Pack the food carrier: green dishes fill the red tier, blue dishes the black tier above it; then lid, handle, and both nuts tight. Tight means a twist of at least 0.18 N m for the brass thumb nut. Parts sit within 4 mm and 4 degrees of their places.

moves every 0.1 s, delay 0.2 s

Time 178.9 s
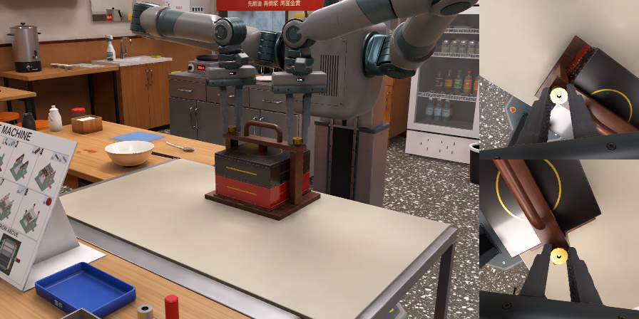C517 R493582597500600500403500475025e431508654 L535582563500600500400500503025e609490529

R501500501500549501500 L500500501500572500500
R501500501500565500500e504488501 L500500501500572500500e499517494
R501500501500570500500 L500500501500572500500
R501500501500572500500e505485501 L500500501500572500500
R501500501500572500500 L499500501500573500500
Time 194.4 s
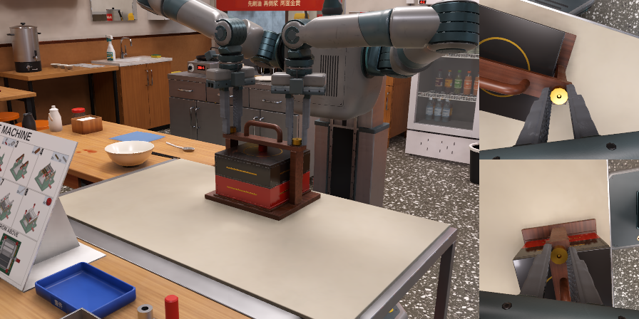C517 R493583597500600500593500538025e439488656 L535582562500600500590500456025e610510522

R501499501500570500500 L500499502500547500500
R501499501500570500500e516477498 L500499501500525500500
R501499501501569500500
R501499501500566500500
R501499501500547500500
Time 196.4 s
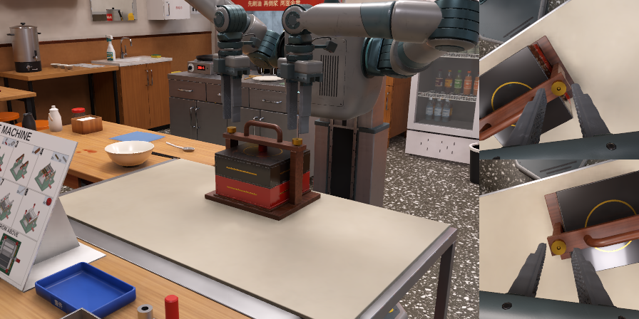C517 R493569597500600500547500412040e449468662 L536570562500600500547500412040e611505523

R489482544 L545482500e544497503
R490493540 L541493500
R493498530 L530498500
R496500517 L516500500
L507500500
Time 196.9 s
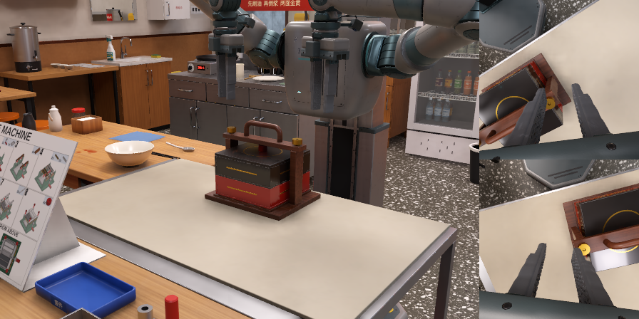C517 R490561612500600500548500412040e445465677 L551561562499600500547500412040e626502525

hold
hold
hold
hold
hold
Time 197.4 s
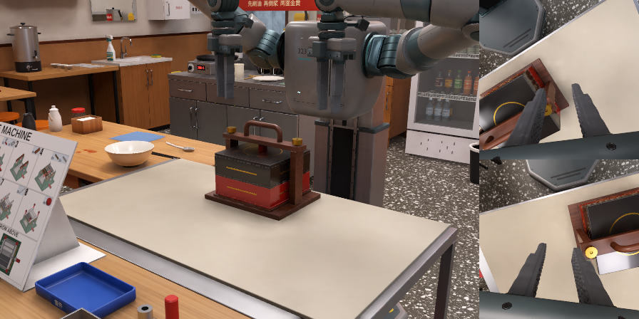C517 R489561615500600500548500412040e444466681 L554561562500600500547500412040e630503525

hold
hold
hold
hold
hold
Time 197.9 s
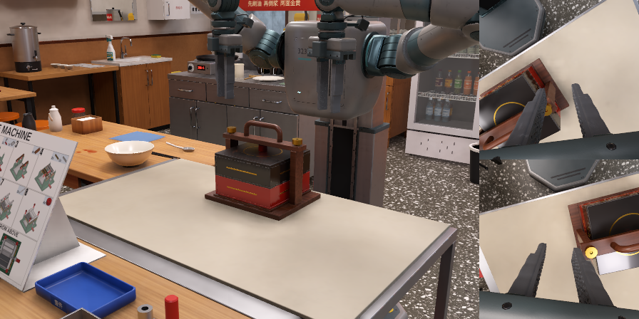C517 R489561615500600500548500412040e444465681 L554561562500600500547500412040e629503525

done
